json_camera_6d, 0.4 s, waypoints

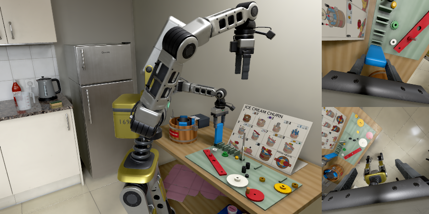R 295 -124 826, 2 95 30, -13 30 -95, 110. L 374 117 1445, 2 95 30, -84 18 -51, 54. Base. Camera 712, -2 -95 -30
{"right": {"position": [0.295, -0.124, 0.826], "rotation": [0.992, 0.015, -0.127, -0.125, 0.302, -0.945], "gripper": 0.110}, "left": {"position": [0.374, 0.117, 1.445], "rotation": [0.545, 0.242, -0.803, -0.838, 0.184, -0.513], "gripper": 0.054}, "base": [0.000, 0.000, 0.000]}

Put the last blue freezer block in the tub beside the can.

{"right": {"position": [0.295, -0.124, 0.825], "rotation": [0.992, 0.015, -0.127, -0.125, 0.302, -0.945], "gripper": 0.110}, "left": {"position": [0.330, 0.015, 1.437], "rotation": [0.641, 0.217, -0.737, -0.767, 0.213, -0.605], "gripper": 0.044}, "base": [0.000, 0.000, 0.000]}
